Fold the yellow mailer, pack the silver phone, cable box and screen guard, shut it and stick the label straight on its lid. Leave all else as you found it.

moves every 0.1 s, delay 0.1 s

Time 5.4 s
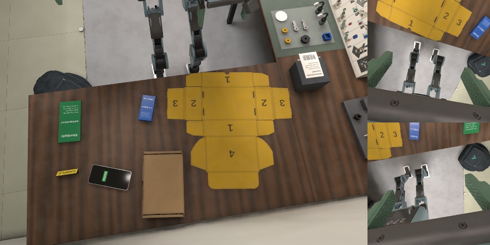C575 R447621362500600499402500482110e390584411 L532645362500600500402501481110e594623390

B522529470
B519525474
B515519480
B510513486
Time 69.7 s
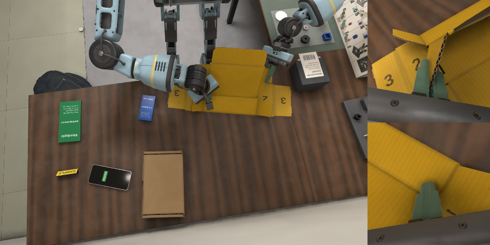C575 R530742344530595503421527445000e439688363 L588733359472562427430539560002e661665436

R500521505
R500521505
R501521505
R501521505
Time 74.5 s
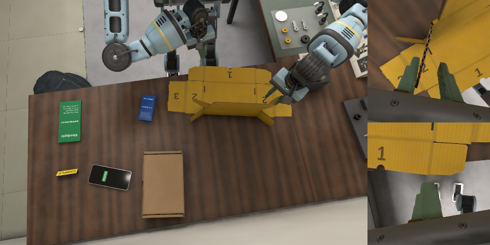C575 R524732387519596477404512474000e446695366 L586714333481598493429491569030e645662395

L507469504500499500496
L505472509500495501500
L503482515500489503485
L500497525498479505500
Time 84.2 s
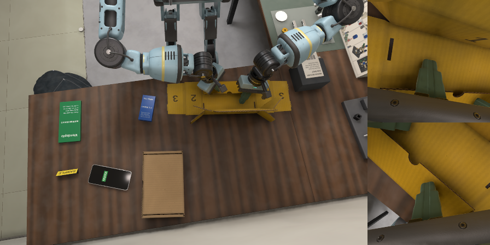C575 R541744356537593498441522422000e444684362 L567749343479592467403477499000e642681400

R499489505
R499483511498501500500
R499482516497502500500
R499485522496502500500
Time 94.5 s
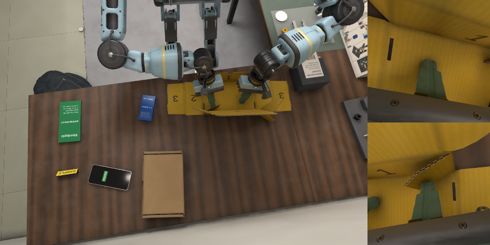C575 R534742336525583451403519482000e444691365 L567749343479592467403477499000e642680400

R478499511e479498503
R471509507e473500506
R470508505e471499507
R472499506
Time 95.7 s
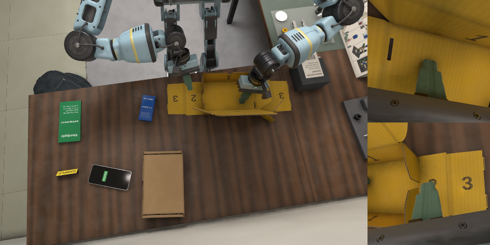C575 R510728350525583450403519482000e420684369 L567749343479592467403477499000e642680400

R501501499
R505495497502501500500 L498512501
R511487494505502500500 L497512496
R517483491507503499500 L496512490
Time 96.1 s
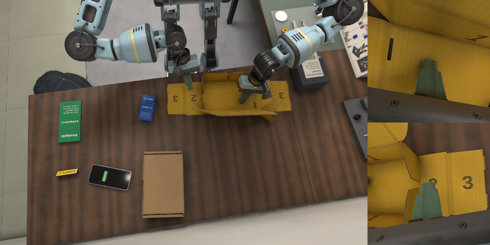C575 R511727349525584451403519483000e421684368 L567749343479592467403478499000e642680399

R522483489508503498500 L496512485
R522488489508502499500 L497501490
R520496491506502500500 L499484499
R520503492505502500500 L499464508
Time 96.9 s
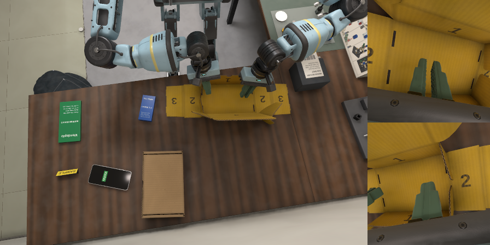C575 R529723343524591465403523494000e439682362 L566732345479592469402478502004e644673399

R519515492503501500500 L507491523499521497511
R515517494502501500500 L508498526498523496500
R510517496501501499500 L508500527498526496510
R506518497 L509502528499528496500
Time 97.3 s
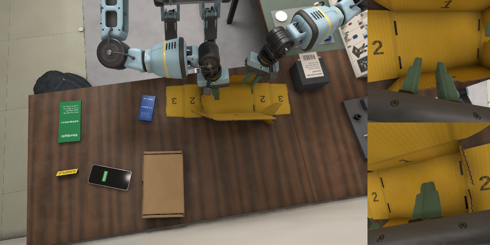C575 R537729339523592469403523497000e448684361 L569727355474593474406483531023e650668405

R503519497501500500500 L510502528499528496510
R501519497 L510502528498528496500
R500520498 L509502528498528496509
R500521498 L509502529498528496500
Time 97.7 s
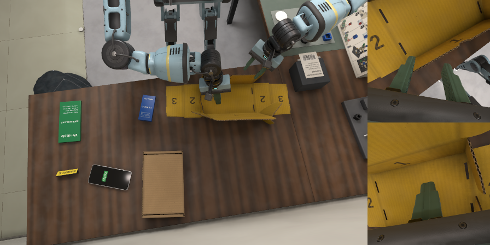C575 R539737338523593470403524497000e450688363 L573727367471594484426489567043e655664414

R500520498 L510502528498528495510
R500516499e500504502 L510503528498528495500
R500510500 L509502528499528496510
R500507500 L508504526499525496500
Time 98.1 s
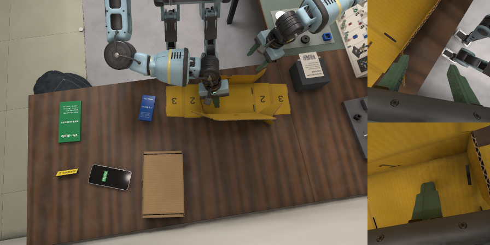C575 R539745337524593470403524497000e450691365 L577728380472596493460495591062e658662421

R500507500 L508508522499522496500
R500507500 L506517517499517497500
R500507500 L504527512499512498500e501504501
R500507501 L503531507500507499500
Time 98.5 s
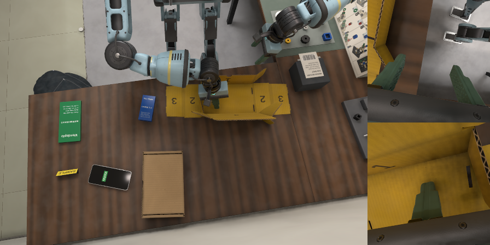C575 R539748337524592470403524497000e450692365 L580732389476597500492498600072e659662425

R500508500 L502528502
R500509500 L501520500500500500500
hold
L500502499
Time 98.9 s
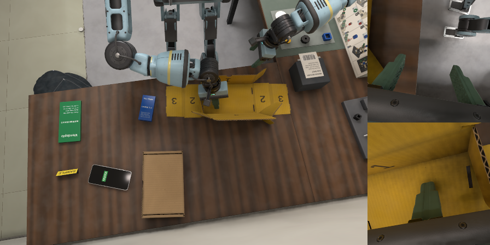C575 R539748337524592470403524497000e450692365 L581743391477597502498498600072e658665423

hold
hold
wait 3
L501499498
hold
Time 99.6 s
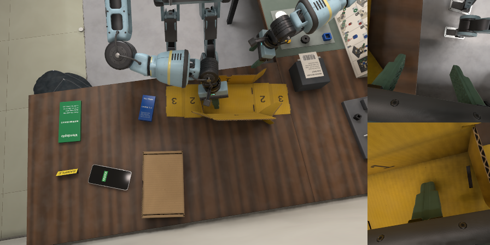C575 R539748337524592470403524497000e450692365 L581744391477597501498498600072e658665423

hold
hold
R500511501
R500513501
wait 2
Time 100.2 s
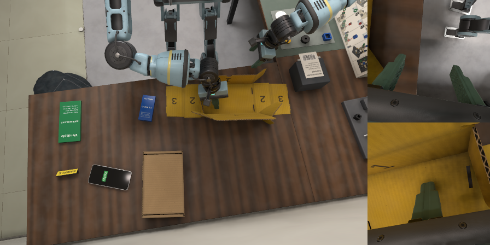C575 R539748337524592469403524497000e450693366 L581743391477597501498498600072e658665423

L510501493
L520501486500500501500
L526501475
L526501465
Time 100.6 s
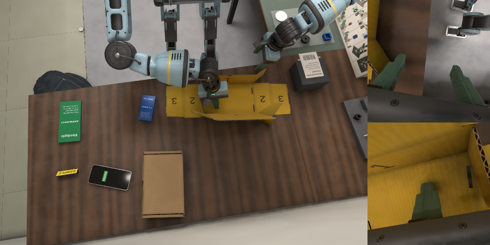C575 R539748337524592469403524497000e450693366 L586744388476597501498498600072e659664426

L516501457
L501500453
L483500458e486508462
L470500466499500500487e482508460
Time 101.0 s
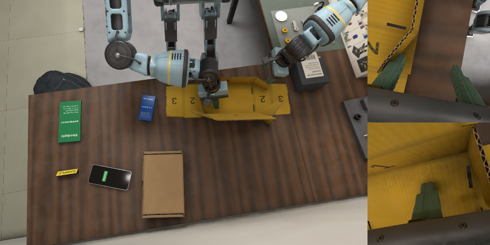C575 R539748337524592469403524497000e450693366 L590744370476597502498498600072e657664420

L466500478
L467500488500500500474
L472501495
L478501498500500501475
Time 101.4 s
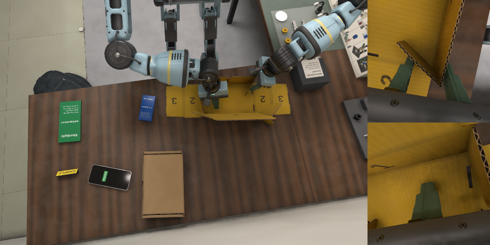C575 R539748337524592469403524497000e450692366 L576744362476597501498498600039e650668405

L481501502
L484500505500500500490
R500513501 L487501506500500500491
L493501505
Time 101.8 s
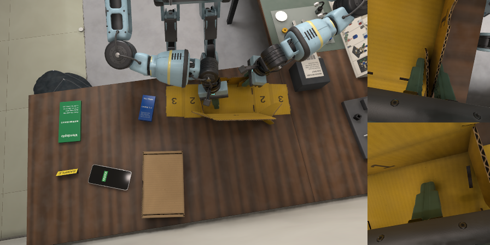C575 R539748337524592469403524497000e450692366 L568744363476597501498498600011e646671400

hold
L500501500500501501520
L505501496
L511500492501500501539
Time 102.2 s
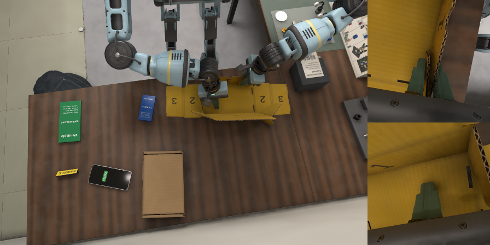C575 R539748337524592469403524497000e450692366 L568744364476597500498499600020e645671399

L517500491
L520501495500500500530
L523501500
L525500503
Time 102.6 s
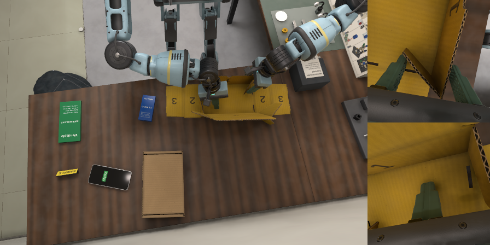C575 R539748337524592469403524497000e450692366 L575744361476597501498499600072e648670403

L529495503500500500493
L531490502500500500475e514485520
L529481497501500500500
L525474492502498501478
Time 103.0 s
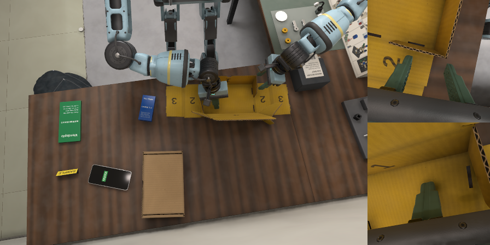C575 R539748337524592469403524497000e450693366 L587740363476597501498499600047e654665411

L524474481504492504500
L523480472508486508467
L522485462512479513500
L519490454514475515500
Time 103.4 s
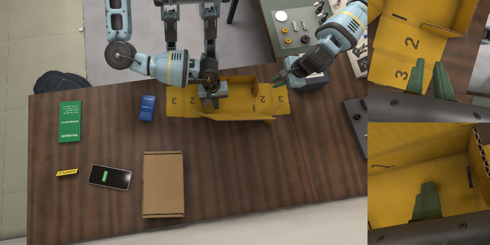C575 R539748337524592469403524497000e450693365 L597730354467594505483489598008e656661414

L513495450514477515500
L506499450513481514500e479509465
L497503452511486512500
L489505453510490510500
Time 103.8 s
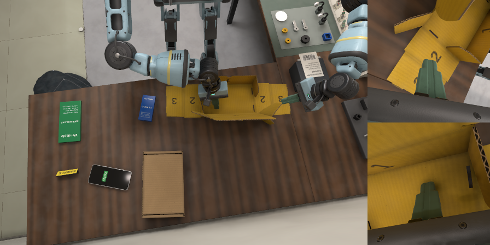C575 R539748337524592469403524497000e450693365 L602728333445583509459464584000e650664403

L485509459508494508500
L485510466506496506500
L486510470505497505500
L483514475504498504500
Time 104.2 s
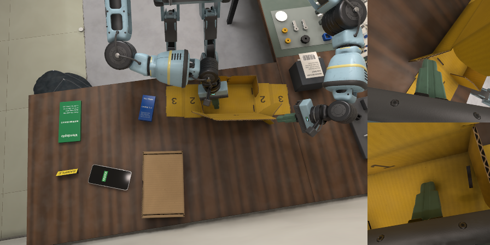C575 R539748337524592469403524497000e450693366 L595731317434574513458449575000e634670386

L478523482503498503500
L477527489
L480525493
L487518496
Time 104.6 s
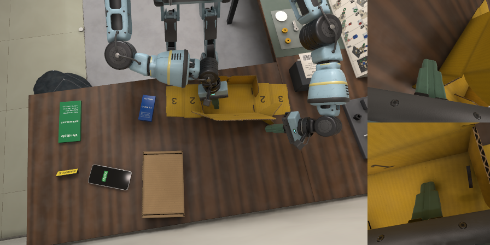C575 R539748337524592469403525497000e450693366 L586739310431571514458445572000e616676375

L495509498
L500503499
hold
hold
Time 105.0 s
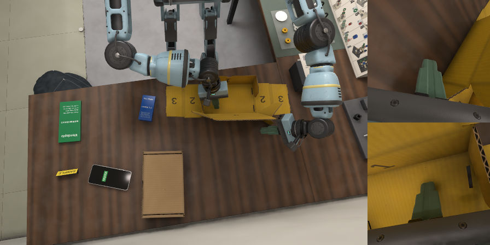C575 R539748337524592469403524497000e450693366 L583742310431571514458445573000e612678374

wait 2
L501502499
hold
L501502499
hold
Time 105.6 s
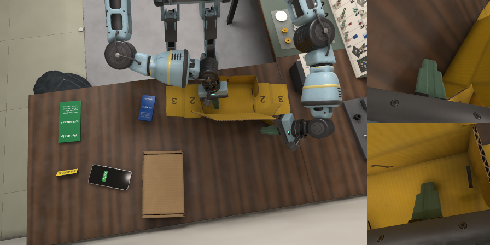C575 R539748337524592469403524497000e450693366 L583743310431571514458445572000e612678374

hold
L509500506
L517499515e533497515
L522499525e545495524
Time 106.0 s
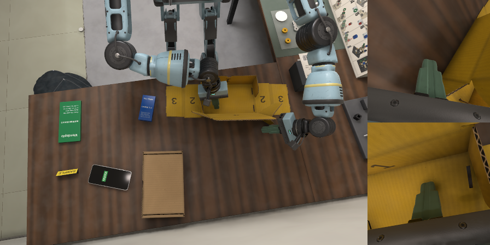C575 R539748337524592469403525497000e450693366 L586743312431571514458446573000e614678375

L520498531
L514499530498497499500
L505499525495493498500
L500498522494491498500
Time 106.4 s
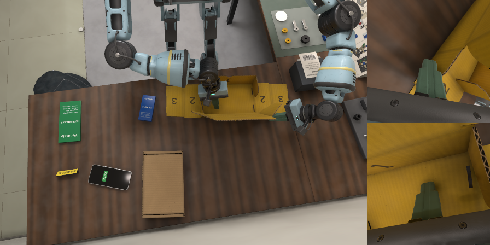C575 R539748337524592469403524497000e450692366 L593742324432573510455448572000e634676388

L498498522493490498500
L491499522491488497500
L483500522489487496500
L479499519489486496500
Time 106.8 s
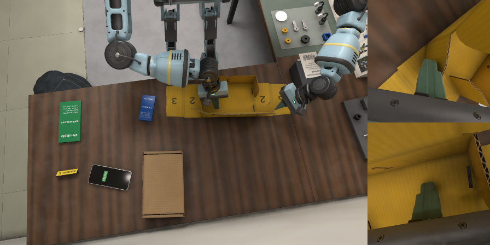C575 R539748337524592469403524497000e450692366 L590741334436576489440460569000e649673405

L480501512493486496500
L482503506497486495500e503491501
L484505503499486495500
L484506501500485495500
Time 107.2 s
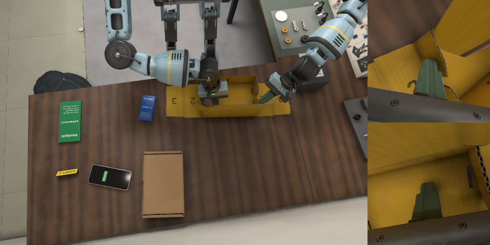C575 R539748337524592469403524497000e450693366 L582742339448579468423473558000e653668412

L483508498500484495500e493516494
L483508495500482496500e490527495
L484509492501480496500e486530492
L484508486501478497500
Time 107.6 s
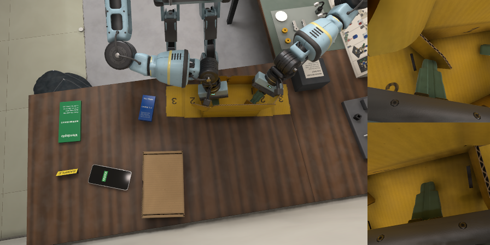C575 R539748337524592469403524497000e450693366 L575744338463582457409479537000e651674410

L487506484500481498500
L493504489500488499500
L498502494500494500500
L500501497
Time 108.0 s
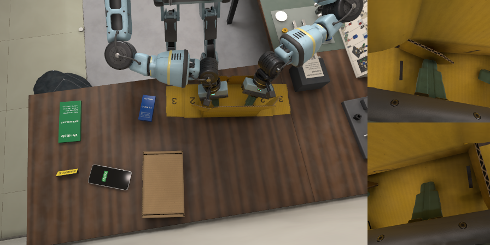C575 R539748337524592469403525497000e450693366 L570746334477583450403481515000e644683405

hold
hold
L501498500
L503491503
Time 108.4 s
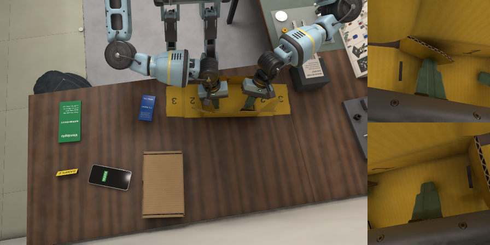C575 R539748337524592469403524497000e450693366 L570746333477583449403481514000e644684404

L509488507
L515490511
L522498512
L528508509
